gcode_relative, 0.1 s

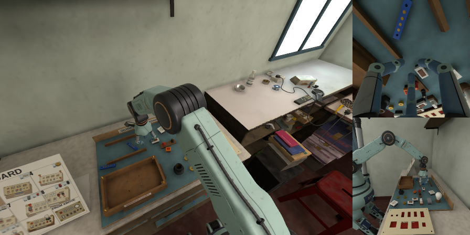R 564 167 74, -1 0 -100, 48 -88 0, 33, tips 0 -25 147, 21 12 146, -21 13 146. Base. Camera 50 180 732, 67 -26 -70, -36 -93 0

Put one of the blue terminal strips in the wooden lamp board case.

G91 G1 X5.6 Y15.3 Z-1.6 A-0.1 B0.1 C1.1 S33.2
